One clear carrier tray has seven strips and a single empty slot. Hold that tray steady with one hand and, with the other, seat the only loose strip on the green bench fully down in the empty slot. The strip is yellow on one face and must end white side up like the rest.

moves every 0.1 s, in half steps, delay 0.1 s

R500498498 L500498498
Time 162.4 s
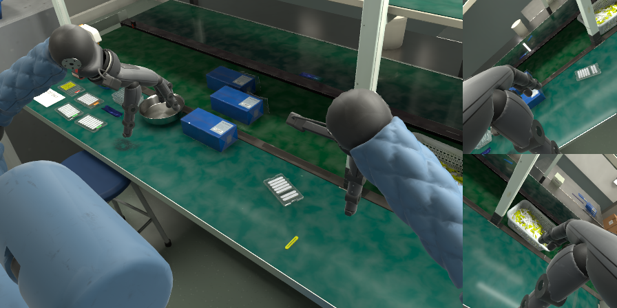C539 R542622377500600500567500574096t517487622i529606624m506607625r482607621e557602292 L445621435500600500433500425096t517513622i529394623m506393625r482393621e362613424

Rm500498500
Rm500481499r501490501
Rm500456486r504458495 L499496496
Ri500499500m500444464r505437468
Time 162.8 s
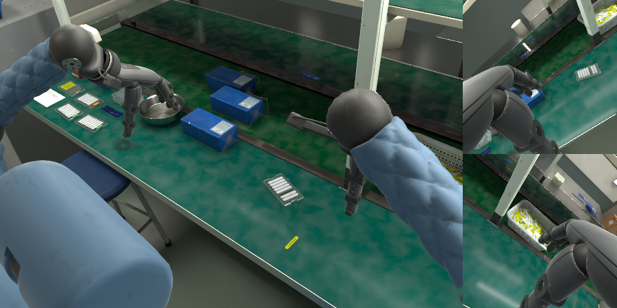C539 R542622377500600500567500574096t517487622i529606624m506596624r483601622e557602292 L446622435500600500433500425096t517513622i529394623m506393625r482393621e362613424

Rm500457457r504447448
Rm500480468r501475453
hold
Rm500498493r500500492
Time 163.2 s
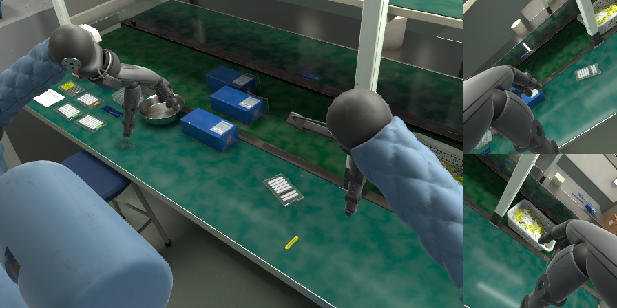C539 R542622377500600500567500574071t517487622i529605624m506544581r487540572e557602292 L445621435500600500433500425096t517513622i529394623m506393625r482393621e362613424

Rm500500495r500500497
Lm500502500
Lm500519499r501511502
Lm500544486r504542495
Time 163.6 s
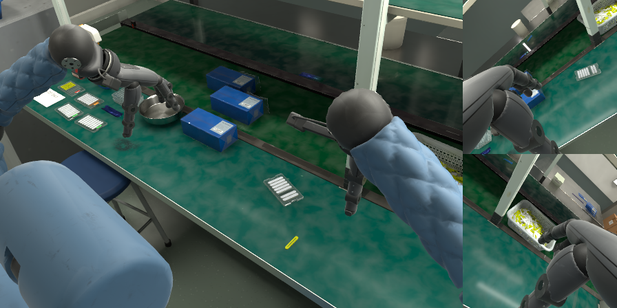C539 R542622377500600500567500574071t517487622i529605624m506544575r487540567e557602292 L445621435500600500433500425096t517513622i529394623m506394625r482393621e362613424

Li500501500m500556464r505563468
Lm500543457r504553450
Lm500520468r501526455
hold
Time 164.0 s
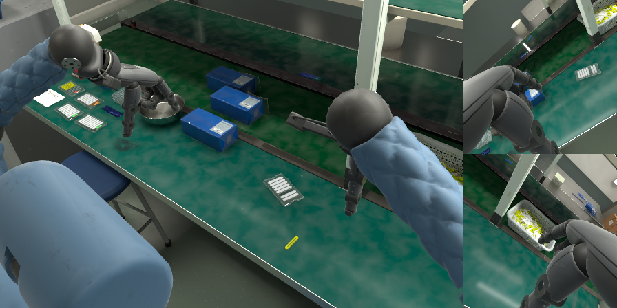C539 R542622377500600500567500574071t517487622i529605624m506544575r487540567e557602292 L445621435500600500433500425072t517513622i529395624m506454587r487459584e362613424

Lm500502493
Ri500499501 Li500501501m500500495r500499495
R494510503500492500500t500506502i499489502 L504502497496498497500t500494502i499511502
R488530515500482500500t500511502i498483500 L513508496489494494500t500489502i498517500
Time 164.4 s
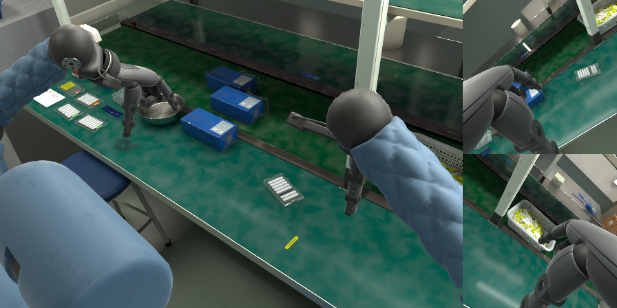C539 R542622377500600500566500575071t517487622i529605624m506544575r487540567e557602292 L446622435500600499433500425070t517513622i529395624m506456576r487460568e362613424

R482548526500472500500t500512502i499486499 L519512494483490492500t500488502i499514499
R477560533500466500500t500511500i499490493 L519512492481490491500t500489500i499510493
R475564535502462500500t500510494i499490486 L517512492481490491500t500490494i500510486
R473564537502462500500t500509491i499489486 L519512492481490489500t500491491i500510486
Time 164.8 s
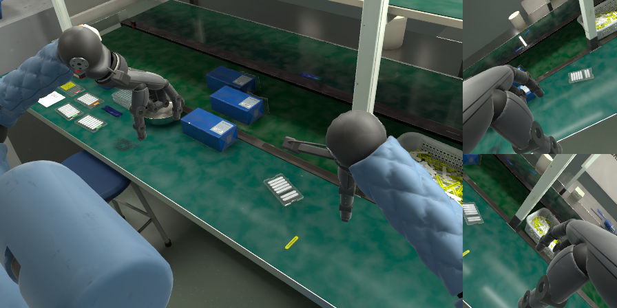C539 R537634383500600499548501588047t517501624i527585621m506544575r487540567e558609294 L450625434506599487439494421047t517499624i527415621m506456575r487460567e363615425

R473564537500462500500t500511485i499490491e504542519 L519512492483490490500t500489485i500503493
R475564539500462500500t500511488i499490497e499538524 L517512494483490492500t500492492i500499500
R475564537502464500500t500511492i499490499 L517514492481490491500t500494500i500505498m500500498r500500498
R475564537502464500500t500510497i499495500 L519514492481490491500t500500499i500502498m500501500r500501500
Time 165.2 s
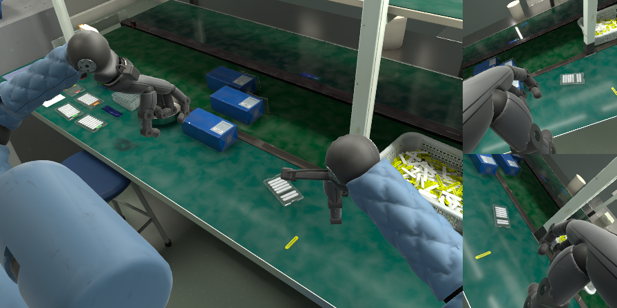C539 R532648392500600499520501598026t517515609i526571609m506544575r487540567e559618299 L454628433515595474444487418031t517486611i527421611m506456575r487460567e364616426

R475564537502462500500t500510499i499495500 L519512494483490492500t500499499i500502500m500501500r500501500
R475564537500462500500t500504500i500498499 L519512492483490490500t501492494i500505498m500500498r500500498
R475564537500462500500t501503499i500493497m500500498r500500498 L517514492481490491500t500500497i500499499m500499500r500499500
R473564537502462502500t500499500i500498500m500499500r500499500 L517514492481490491500t500501497i500498499
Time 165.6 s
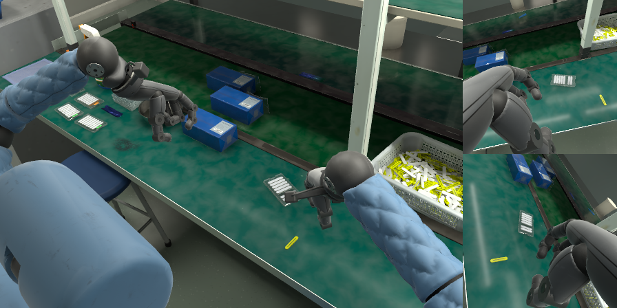C539 R526663401500600499492501600013t517525608i526565609m506544575r487540567e558628305 L459631431524590463449479417024t518482610i526426609m506456573r487460565e364619426

R475566533502464502500t500502500m500500501r500500501 L519512492483490492500m500500502r500500502
R478568531502464500500t500503500m500500501r500500501 L517512490483492492500
R480566530502462498500t500501500i500499500e473538537 L517514490481492489500
R483564524500462500500t500506498i499493497m500500498r500500498 L517514492481490489500
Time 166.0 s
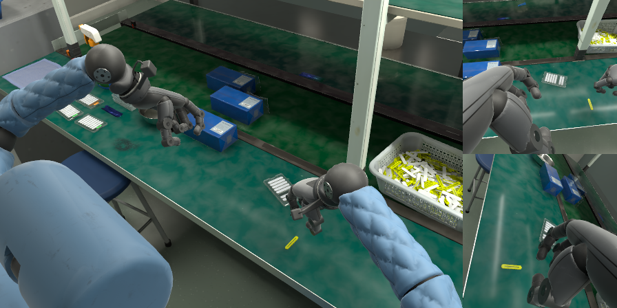C539 R521679409500600500464500593010t518527608i525564609m506544575r487540567e553638313 L463635430532582452453470417028t517485608i527423609m506456575r487460567e364621427

R488554515500466500500t500502500i500501500m500500499r500501500 L519514492483490492500
R495540507502470500500t500503499i500498499r500500499 L519514492483490492500
R498520502502478500500t500499501i501504502m500500501r500500501 L515508492487492494500
R498506498i500502501
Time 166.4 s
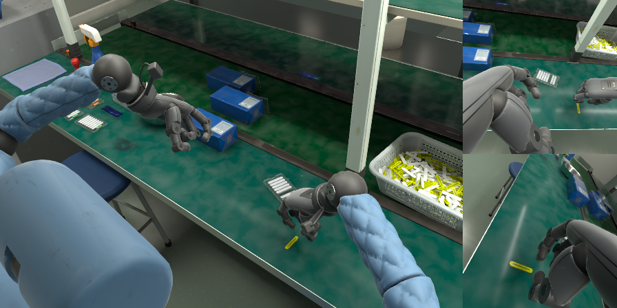C539 R519690413499600500442500582006t518530607i525561608m506544574r487540566e548645319 L468638428541572445457462418028t517485608i527423609m506456575r487460567e364624427

L501498496
hold
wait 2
R501496496 L501496496
R501494494 L501494494
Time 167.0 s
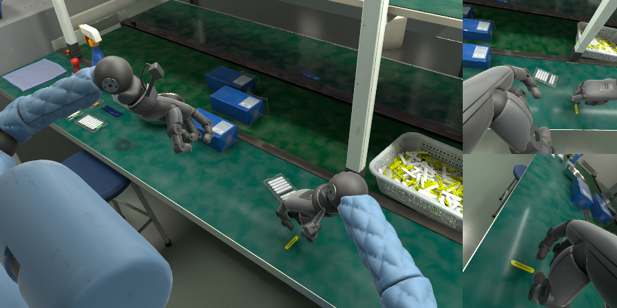C539 R518690413499600500441500580008t517529608i525563609m506544575r487540567e547646319 L468638428542572444458461418028t517485608i527423609m506456575r487460567e364624427

hold
hold
hold
R492508497
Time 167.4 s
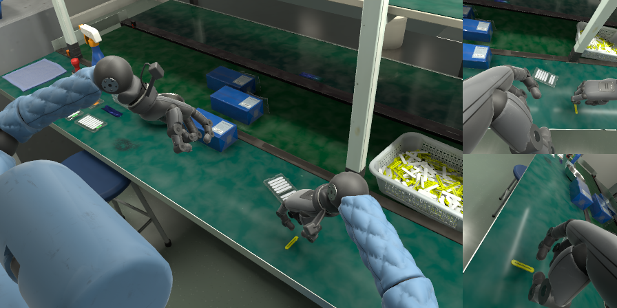C539 R519690412499600500441500580008t517529608i525563609m506544575r487540567e547646319 L468638428542572444458461418028t517485608i527423609m506456575r487460567e364624427

R484522496500500498500
R483528494
R487526494
R492522497
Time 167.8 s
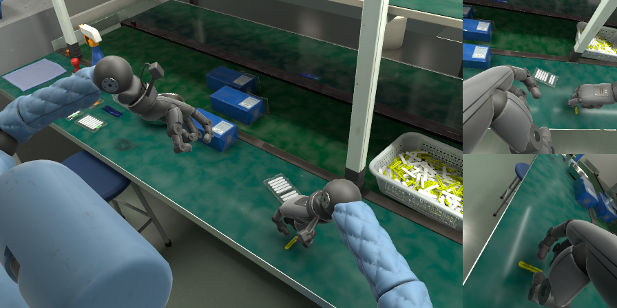C539 R516695412500600500441500580008t517529608i525563609m506544575r487540567e547648319 L468638428542572444458461418028t517485608i527423609m506456575r487460567e364624427

R494518497
R499512496
R501506496
R500500498
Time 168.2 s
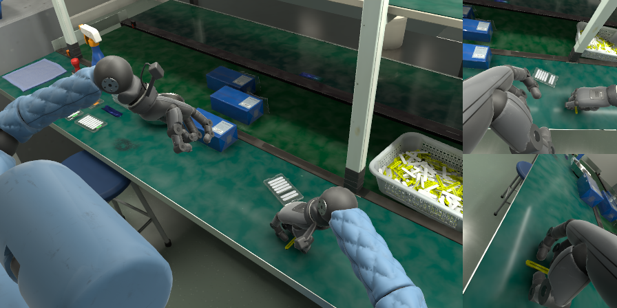C539 R515699412500600500441500580008t518529607i525563609m506544575r487540567e546651319 L468638428542572444458461418028t517485608i527423609m506456575r487460567e364624427

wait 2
Rt500505500i500495500
R500498498
hold
R501496496i500495500
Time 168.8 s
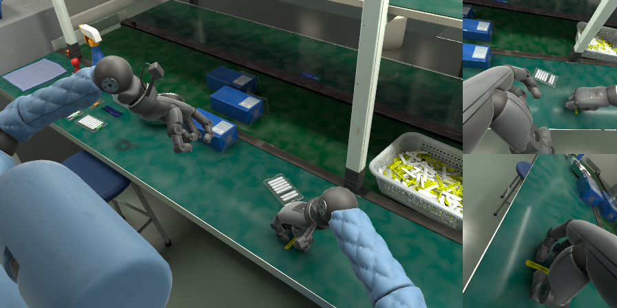C539 R515699412500600500441500580003t518532607i525560609m506544575r487540567e546651319 L468638428542572444458461418028t517485608i527423609m506456575r487460567e364624427

Rt500501500
Rt500502500i500495500
Rt500503500i500495500
Rt500504500i500495500
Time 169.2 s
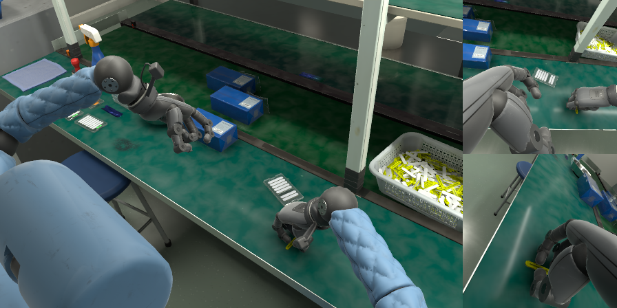C539 R515699412500600500441500580000t518535607i525555609m506544575r487540567e546651319 L468638428542572444458461418028t517485608i527423609m506456575r487460567e364624427

Rt500500499i500499499
Rt500503498i500498497m500500498r500500498
Ri500497497m500500497r500500497
Rt501504498i500496498
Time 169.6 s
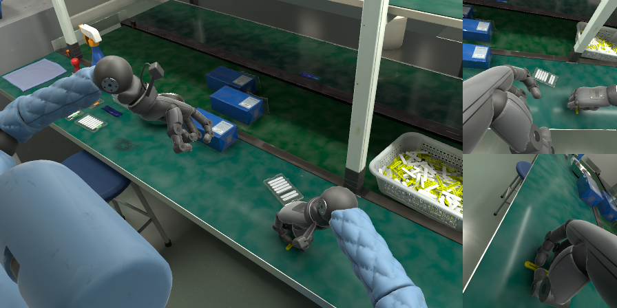C539 R515699412500600500441500580000t517535607i525554609m506544574r487540566e546651319 L468638428542572444458461418028t517485608i527423609m506456575r487460567e364624427

Rm500500497r500500497
Rm500500497r500500497
Rm500500497
R500496498m500500497r500500497 L503500494496498497500
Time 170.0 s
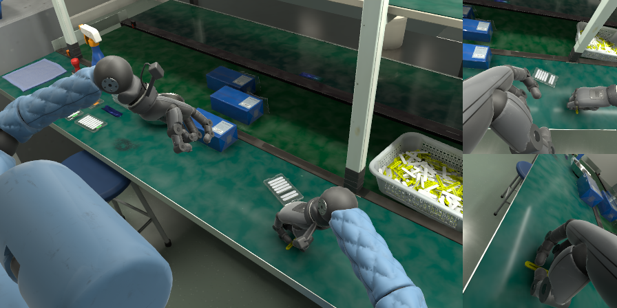C539 R515699412500600500441500580000t517535607i525554609m506544570r487540562e546651319 L468638428542572444458461418028t517485608i527423609m506456575r487460567e364624427

R500492498 L511508493489494494500
R498486498500500502500m500500497r500501498 L517514492485492492500
R499482496501500506500 L519518492483490492500
R501476496504504513500 L517518492483490492500
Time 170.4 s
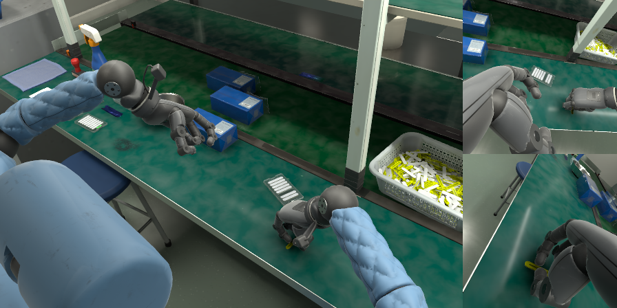C539 R515698412500600500441500580000t517535607i525554609m506544567r487541560e546650319 L470640427547566441459457420028t517485608i527423609m506456575r487460567e364625427

R500468498506508519500m500501499r500501499 L517518492483490490500
R498464498507508525500 L517520492483490490500e500508500
R498466498508510531500 L517520494483492492500
R498468498507512535500 L517518494483492492500
